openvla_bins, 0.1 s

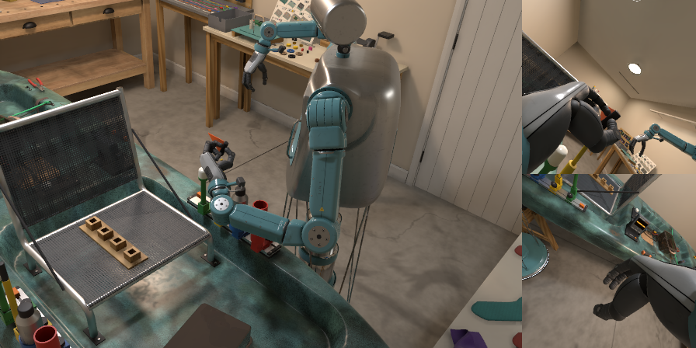R -12 -367 2020, 22 72 66, -86 45 -22, 43, tips 15 18 125, 24 76 126, 6 76 125. L -110 -85 1481, 40 -62 67, 84 54 -1, 3, tips 18 -33 107, 18 -58 108, 6 -45 65. Base. Camera 1066, 6 -83 -55

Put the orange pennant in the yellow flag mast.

128 128 128 128 128 128 113 128 128 128 128 128 128 128 128 128 128 130 129 133 129 127 0 128 128 128 128 128 128 128 128 128 128 128 128
